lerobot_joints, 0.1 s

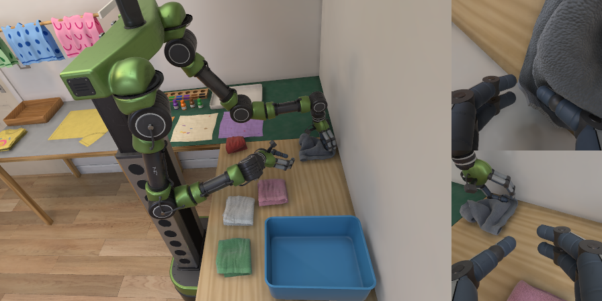R joints -18 -18 122 56 -65 48, 468 10 166, 77 40 -50, 48 -88 3, 25, tips 0 -21 145, 12 20 147, -12 20 147. L joints 5 25 68 -3 -87 -73, 671 195 43, 31 -55 -77, -23 75 -62, 24, tips 0 21 145, 12 -20 146, -12 -20 146. Torso joints 662. Base. Camera 446 -897 1062, -18 73 -66, 98 9 -17
{"right_j1.pos": -17.6, "right_j2.pos": -18.1, "right_j3.pos": 121.7, "right_j4.pos": 55.5, "right_j5.pos": -65.1, "right_j6.pos": 47.8, "right_grip.pos": 19, "right_thumb_x.pos": 0.0, "right_thumb_y.pos": -21.4, "right_thumb_z.pos": 145.0, "right_index_x.pos": 11.5, "right_index_y.pos": 20.3, "right_index_z.pos": 146.6, "right_middle_x.pos": -11.5, "right_middle_y.pos": 20.1, "right_middle_z.pos": 146.5, "left_j1.pos": 4.7, "left_j2.pos": 25.1, "left_j3.pos": 68.0, "left_j4.pos": -3.0, "left_j5.pos": -87.3, "left_j6.pos": -72.8, "left_grip.pos": 19, "left_thumb_x.pos": 0.0, "left_thumb_y.pos": 20.6, "left_thumb_z.pos": 144.7, "left_index_x.pos": 11.5, "left_index_y.pos": -20.4, "left_index_z.pos": 146.2, "left_middle_x.pos": -11.5, "left_middle_y.pos": -19.9, "left_middle_z.pos": 146.2, "t1.pos": 662.3, "forward.pos": 0.0, "left.pos": 0.0, "turn_left.pos": 0.0}

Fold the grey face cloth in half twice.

{"right_j1.pos": -17.6, "right_j2.pos": -18.1, "right_j3.pos": 121.7, "right_j4.pos": 55.5, "right_j5.pos": -65.1, "right_j6.pos": 47.8, "right_grip.pos": 20, "right_thumb_x.pos": 0.0, "right_thumb_y.pos": -22.1, "right_thumb_z.pos": 145.2, "right_index_x.pos": 11.5, "right_index_y.pos": 20.2, "right_index_z.pos": 146.8, "right_middle_x.pos": -11.5, "right_middle_y.pos": 20.3, "right_middle_z.pos": 147.0, "left_j1.pos": 5.0, "left_j2.pos": 25.0, "left_j3.pos": 67.9, "left_j4.pos": -2.9, "left_j5.pos": -87.1, "left_j6.pos": -73.0, "left_grip.pos": 13, "left_thumb_x.pos": 0.0, "left_thumb_y.pos": 16.7, "left_thumb_z.pos": 144.2, "left_index_x.pos": 11.5, "left_index_y.pos": -16.4, "left_index_z.pos": 145.6, "left_middle_x.pos": -11.5, "left_middle_y.pos": -16.4, "left_middle_z.pos": 145.6, "t1.pos": 662.3, "forward.pos": -0.1, "left.pos": -0.3, "turn_left.pos": 0.0}
